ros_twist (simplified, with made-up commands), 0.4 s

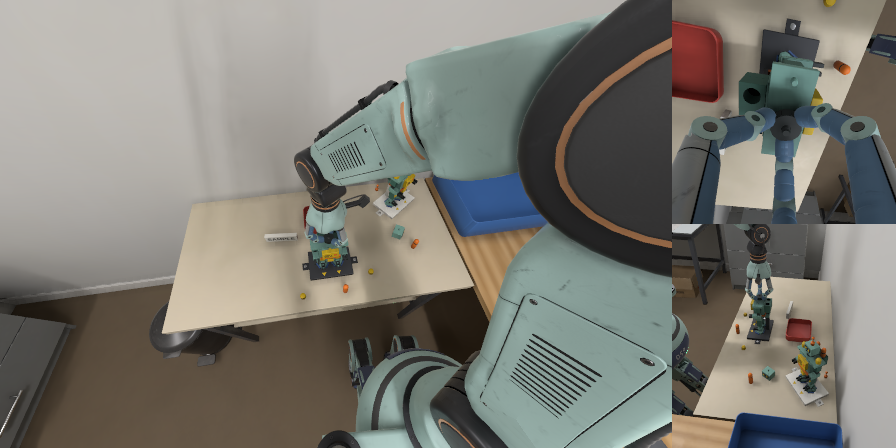R 328 207 184, 0 -1 -100, -96 26 0, 21, tips 0 -17 146, 17 10 146, -16 10 145. Base. Camera 43 206 705, 53 -3 -85, -6 -100 0

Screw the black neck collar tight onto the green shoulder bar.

twist: {linear: {x: -0.003, y: -0.003, z: 0.000}, angular: {x: 0.00, y: -0.01, z: -1.99}}
gripper: {position: 0.006}
thumb: {thumb_x: 0.000, thumb_y: 0.000, thumb_z: 0.000}
index: {index_x: 0.000, index_y: 0.000, index_z: 0.000}
middle: {middle_x: 0.000, middle_y: 0.000, middle_z: 0.000}
cmd_vel: {linear: {x: 0.000, y: 0.000}, angular: {z: 0.000}}
